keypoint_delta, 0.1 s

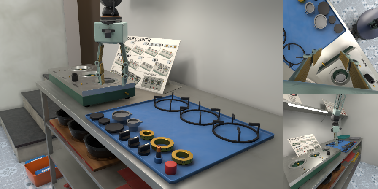R -125 294 1125, -1 100 1, -98 -1 20, 84. Base. Camera 427, 0 30 95, 100 0 0

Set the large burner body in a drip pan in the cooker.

R515508447499499488503500506 B500500500
